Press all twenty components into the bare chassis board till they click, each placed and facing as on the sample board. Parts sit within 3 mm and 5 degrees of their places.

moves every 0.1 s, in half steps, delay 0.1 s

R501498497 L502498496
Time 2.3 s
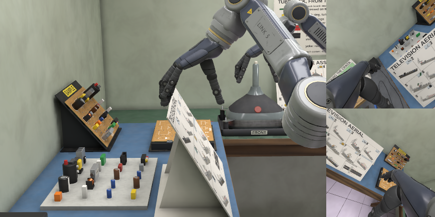C513 R574564628500600499401500516096t515488623i521606624m504606625r487607622l472604602e657563637 L516553509500600500599500485096t515512623i521394624m504394625r487393622l472396602e563546444

E501510
R503498498 E505535
R503498498 L502500499 E509565
E511585
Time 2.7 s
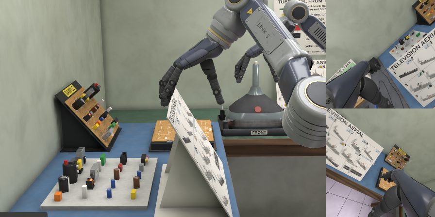C513 R574564628500600499401500516096t515488623i521606624m504606625r487607622l472604602e657563637 L516553509500600500599500485096t515512623i521394624m504394625r487393622l472396602e563546444

E511585
E508562
hold
hold
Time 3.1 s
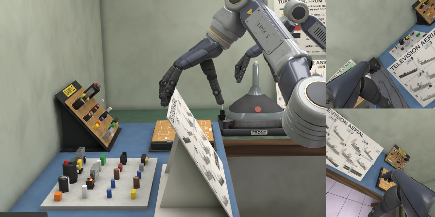C513 R574564628500600499401500516096t515488623i521606624m504606625r487607622l472604602e657563637 L516553509500600500599500485096t515512623i521394624m504394625r487393622l472396602e563546444

hold
hold
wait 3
Rm500497500
Ri498500500m500480498r500487501l500497502
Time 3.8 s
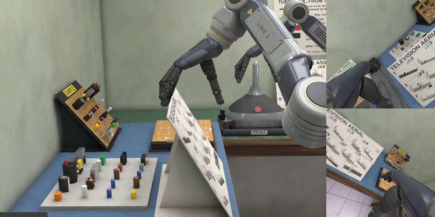C513 R574564628500600499401500516096t515488623i521606624m504606625r487607622l472604602e657563637 L516553509500600500599500485096t515512623i521394624m504394625r487393622l472396602e563546444

Ri496500500m501453483r500460494l502476507
Ri495500500m502445459r502439468l506444494
Rm502462455r503450451l507440465
Ri498500500m501486468r502477458l504464454
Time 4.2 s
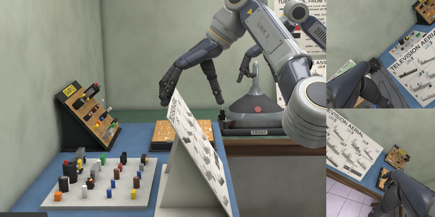C513 R574564628500600499401500516072t515488623i516605624m506546588r489544591l477547595e657563637 L516553509500600500599500485096t515512623i521394624m504394625r487393622l472396602e563546444

Rr501496479l501492468
Rl500501486
Rr500500494l501501494
R501492497e498494501 L503492496e500494500
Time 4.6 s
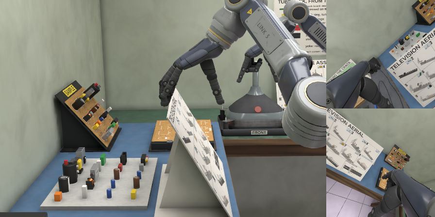C513 R574564628500600499401500516072t515488623i515605624m506544575r490540569l479539561e657563637 L516553509500600500599500485096t515512623i521394624m504394625r487393622l472396602e563546444

R501478497e498480501 L503478496e500480500
R503462496e498466501 L501462497e500466500
R504452498e496456502 L501452497e499456503
R503450496e495454503 L504450498e499456503
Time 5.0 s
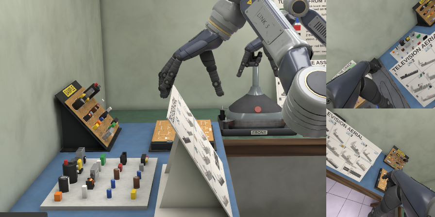C513 R574557628500600499401500516072t515488623i515606624m506544575r490540566l479539559e657556638 L516546509500600500599500485096t515512623i521394624m504394625r487393622l472396602e563539444

R501456497e496460500 L504458498e499462503
R501460497e497462499 L501462497e500462500
R501458497e497460499 L501460497e500460500
R503462496e502462499 L503462496e500462500
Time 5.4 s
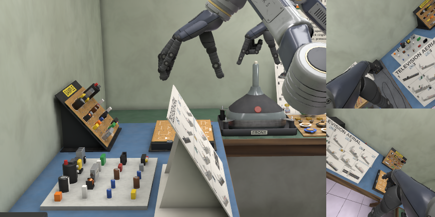C513 R574547628500600499401500516072t515488623i515606624m506544575r490540566l479539559e656547638 L516537509500600500599500485096t515512623i521394624m504394625r487393622l472396602e563530444

R504476498e504472498 L504476498e501474497
hold
hold
R501498497
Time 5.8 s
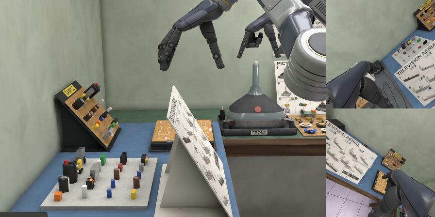C513 R574545628500600499401500516072t515488623i515606624m506544575r490540566l479539559e657544637 L516534509500600500599500485096t515512623i521394624m504394625r487393622l472396602e563527444

hold
hold
R496498496t500507502i500493502 L506500495t500493501i500507501m500507500r500508500l500505503
R488500495500498500500t500512501i500489501 L512504492501500497500t500489501i500512501m500512500r500512500l500509505
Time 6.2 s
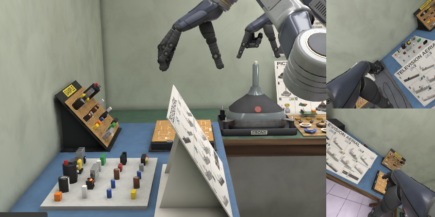C513 R573544628500600499401500516070t515489623i515604624m506544575r490540566l479539559e657544638 L516534509500600500599500484096t515510624i521397625m504395625r487395622l472397603e563527444

R476502492500494500500i500488501 L517510489502498495500t500488501i500514501m500512500r500512500l501509504
R463504489501492502500t500511500i500488500 L523514488503498492500t500488500i500511500m500512500r500512500l501510504
R453506488501492502500t500511500i500488500 L529520486502500490500t500488500i500511500m500512500r500512500l500508503e506508481
R448506486502490499500t500513500i500488500 L533522481503498487500t500488500i500511500m500512500r500512500l500510502e509496469
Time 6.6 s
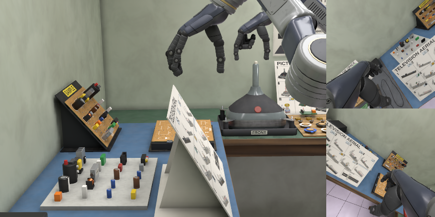C513 R565546626500600499401500510046t515504625i515587626m506544575r490540566l479539559e651543638 L521537507506600501599494485067t515494624i521413626m504412625r488412622l472409609e564529441

R443506484502490499500t500512500i500488500 L537524479502498486500t500494500i500506500r500507500l500506501e510492466
R439508481501490502500t500510500i500488500 L538524478502498486500t500488499i500505499m500502499r500505500l500506500e512492465
R437508482501488502500t500509500i500488500 L539526480504498485500t500499500i500503500m500503500r500503500l500501500e513494464
R438508484501488502500t500509500i500495500 L541526479504498485500t500497500i500503500m500504500r500503500l500503500e515494463
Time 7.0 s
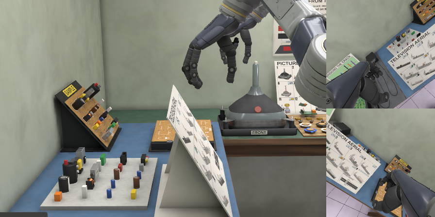C513 R552548623500600500400500502024t515518625i516572626m506544574r490540566l479539559e639541637 L529543503517599503598484487048t515483624i521422625m504419625r488420622l472418610e567528433

R441506485501490502500t500509500i500495500 L539524480503498487500t501487498i500508499m500505500l500503500e516494465
R445506485501490502500t501509498i501488497m500500499r500501499 L536522482503498487500t500499500i500501500m500502500l500501500e514492470
R453506488501490502500t500502500i499497500m501500500r500501500 L530520485501498488500l500501500e513488473
R462506490500492500500t500509498i500492498m500500499r500500499 L525516487502500490500e512488476
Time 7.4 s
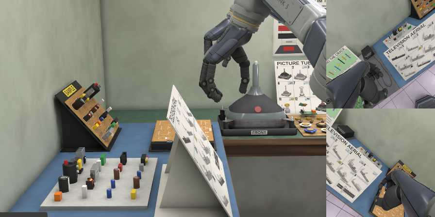C513 R539550621500600500400500494010t516528624i516562624m506544574r490540566l479539559e630539635 L537549500526597505596475488042t515481624i521424625m504423625r488422622l472419610e570526426

R474502493t502522493i503481493m500500497r500500497l500500498 L520510490502500495500e511494481
R483502493501498502500t500499501i500503501m500500501r500500501l500500501 L513508491500500496500e507500487
Rr500500501l500500501 L507502496501500497500e501500497
Rm500500502
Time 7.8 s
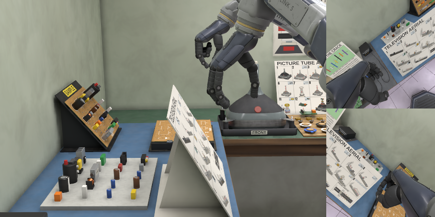C513 R534551619500600501400500491005t516532624i516562625m506544574r490540566l479539559e626538634 L540551498529595506595472488045t515483624i521424625m504423625r488422622l472420610e572525423

hold
hold
Ri499501500
hold
R504498498 L505498497
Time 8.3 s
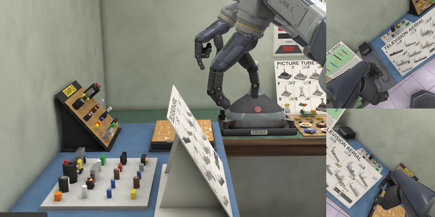C513 R534550620500600501400500491012t515527625i515566626m506544575r490540566l479539560e626539634 L540550498529595506595472488045t515483624i521423625m504423625r488422622l472420610e572525423

R505496497
hold
hold
hold
B502498499
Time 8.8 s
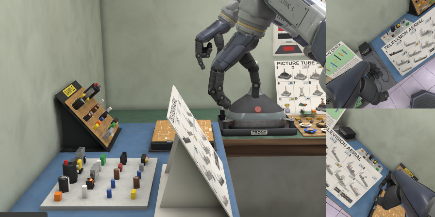C513 R535550619500600501400500491012t515527625i515566626m506544575r490540566l479539560e626539634 L540550498529595506595472488045t515483624i521423625m504423625r488422622l472420610e572525423

B508493497
R500500500 B517485494
L497502504 B526477490
B534469487
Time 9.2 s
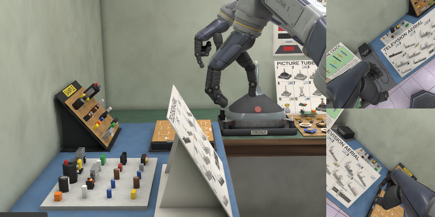C513 R533549625499600501400499493012t515527625i515566626m506544575r490540566l479539560e622539642 L537550504529596506595472487045t515483624i521423625m504423625r488422622l472420610e565525431

B540464485
B544460484
B546458483
B546457482
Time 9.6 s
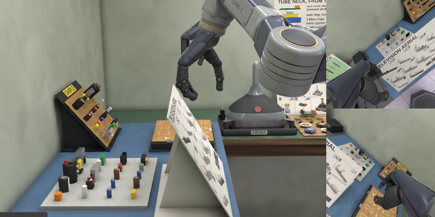C513 R522550652500600501400500497012t515527625i515566626m506544575r490540566l479539560e613539664 L520551530530595504594471482045t515483624i521423625m504423625r488422622l472420610e545525456

B545459482
B543461484
B539465486
B533470488
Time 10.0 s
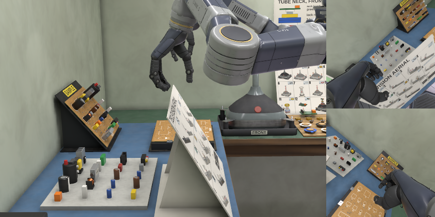C513 R513550680500600500400500503012t515527625i515566626m506544575r490540566l479539560e605539686 L505550559530595502593472477045t515483624i521423625m504423625r488422622l472420610e527525482

B526477490
B517485493
B508493497
hold
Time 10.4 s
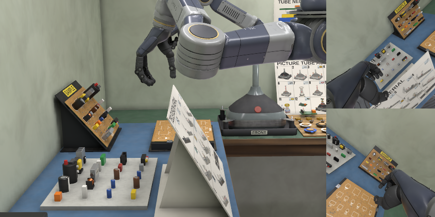C513 R509551695500600500400500505012t515527625i515566626m506544575r490540566l479539560e602539696 L498551574530595501592471475045t515483624i521423625m504423625r488422622l472420610e520525493

hold
hold
hold
hold
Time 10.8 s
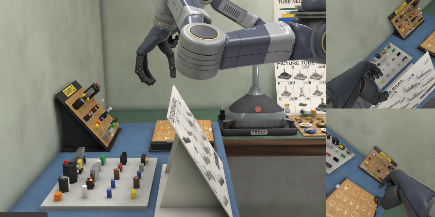C513 R510550693500600501400500505012t515527625i515566626m506544575r490540566l479539560e602539696 L499550572530595502593472475045t515483624i521423625m504423625r488422622l472420610e519525494

hold
hold
hold
hold
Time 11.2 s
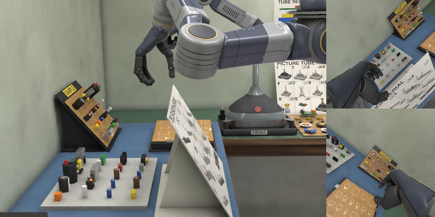C513 R510550694500600501400500505012t515527625i515566626m506544575r490540566l479539560e602539696 L498550573530595502593472475045t515483624i521423625m504423625r488422622l472420610e519525494

L507516493t500498500i500502500m500501500r500502500
L513536491t500495500i500505500m500505500r500505500l500503500
L521556488i500505500r500505500
L528568488t500496500i500505500m500505500r500505500l500503500
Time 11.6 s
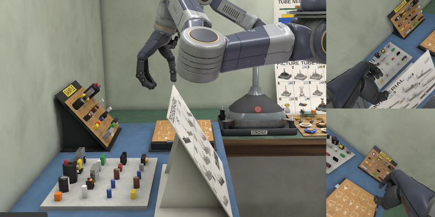C513 R510550694500600501400500505012t515527625i515566626m506544575r490540566l479539560e602539696 L500556572530595502593472475039t515480624i521427625m504426625r488425622l472422610e521530491

L532566490t500496500m500503500r500504500l500503500e515538480
L530556494t501491498i500505499l500505500
L523542498t500498500i500501500m500501500l500502500
L517528500t500491498i500505499m500503499l500503500
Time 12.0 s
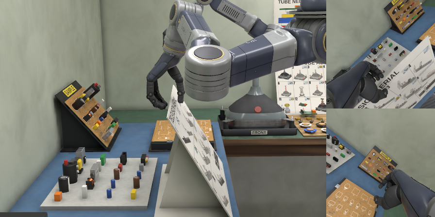C513 R510550694500600501400500505012t515527625i515566626m506544575r490540566l479539560e602539696 L506569570530595502593472475027t516473623i521432625m504430625r488430622l472427610e524538488

L507514500t499503501i500499500m499500500
Lm500500501
Li500497501m500499501
Lt500497500i500503500m500504500r500504500l500504500
